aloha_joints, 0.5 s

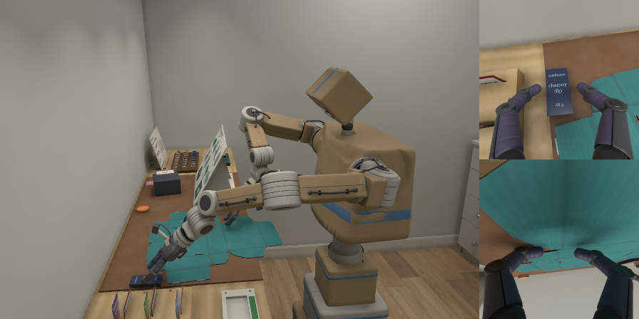R joints 109 12 -120 123 -63 -38 110, 441 -122 13, 62 12 -78, -2 99 14, 44, tips 0 -31 131, 0 30 131. L joints 102 19 -123 65 -33 -11 -136, 683 221 42, 70 -8 -71, -12 -99 0, 58, tips 0 37 146, 0 -37 146. Torso joints 463. Base. Camera 478 1221 693, -7 -95 -30, -100 8 -3
[1.777, 0.327, -2.149, 1.131, -0.582, -0.186, -2.370, 0.46, 0.000, 0.037, 0.146, 0.000, -0.037, 0.146, 1.906, 0.212, -2.098, 2.144, -1.101, -0.669, 1.912, 0.35, 0.000, -0.031, 0.131, 0.000, 0.030, 0.131, 0.463, 0.000, 0.000, 0.000]

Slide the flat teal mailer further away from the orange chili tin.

[1.844, 0.350, -2.130, 1.191, -0.643, -0.177, -2.349, 0.46, 0.000, 0.037, 0.146, 0.000, -0.037, 0.146, 1.902, 0.217, -2.100, 2.142, -1.093, -0.674, 1.903, 0.36, 0.000, -0.031, 0.132, 0.000, 0.030, 0.131, 0.463, 0.000, 0.000, 0.000]
